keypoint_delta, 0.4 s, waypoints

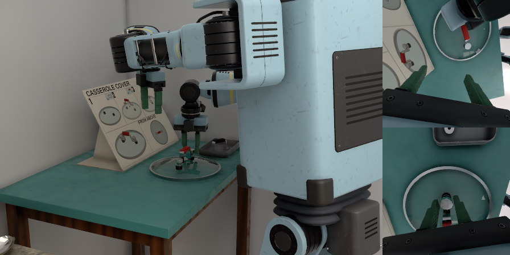R -2 473 1575, 0 100 1, 98 0 -22, 31. L -130 311 1511, 1 100 1, 54 1 -84, 80. Base. Camera 528, 0 24 97, 100 0 0

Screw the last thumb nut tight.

R500500500512500482488499516 L500501500 B500500500
